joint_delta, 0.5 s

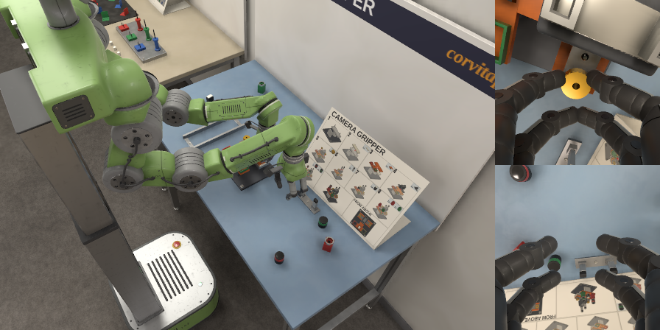R joints 24 -25 89 52 112 157 4, 435 -357 222, 0 0 -100, 10 99 0, 34, tips 18 -25 147, 18 25 147, -18 25 147, -18 -24 146. L joints -37 30 17 55 135 127 12, 512 -122 103, 0 1 -100, 94 34 0, 16, tips 19 14 146, 18 -18 146, -18 -4 143, -18 6 143. Torso joints 831. Base. Camera -48 -881 1174, 34 54 -77, 84 -55 -1

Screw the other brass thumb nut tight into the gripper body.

R502501499499501499499501t499499500i500500500m500500500r500500500 L491490521488504497319485t499477488i501532483m500523486r500477486 B500500500
